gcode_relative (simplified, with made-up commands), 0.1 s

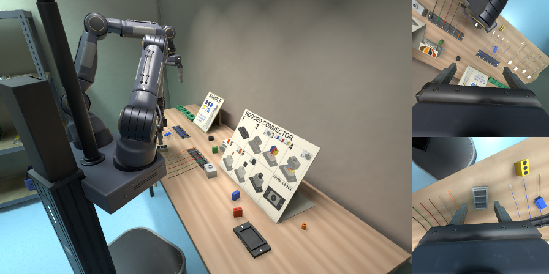R 380 66 69, 0 -1 -100, 70 71 -1, 62. L 511 64 370, 0 0 -100, 0 100 0, 110. Base. Camera -399 -830 669, 71 54 -46, 59 -81 -4

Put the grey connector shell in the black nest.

T1 G91 G1 X0.1 Y0.4 Z-7.2 A0.0 B-0.1 C-0.6 S61.0
